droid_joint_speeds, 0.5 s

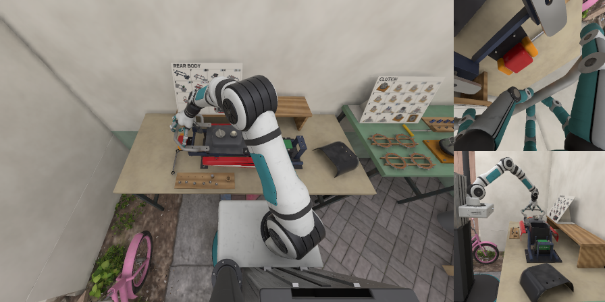R joints -31 41 87 44 42 -89, 580 456 249, 1 55 -84, 0 84 55, 25, tips 0 -1 144, 108 -36 132, 16 26 145, -16 26 145, -108 -35 132. Torso joints 713. Base. Head 0 57. Camera 13 189 906, 54 0 -84, 0 -100 0

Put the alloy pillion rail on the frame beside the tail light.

[-0.01, 0.02, -0.03, -0.09, 0.00, 0.09, 0.94, 0.000, 0.000, 0.000, 0.000, 0.000, 0.000, 0.000, 0.000, 0.000, 0.000, 0.000, 0.000, 0.000, 0.000, 0.000, 0.000, 0.000, 0.000, 0.000, 0.00, 0.00]
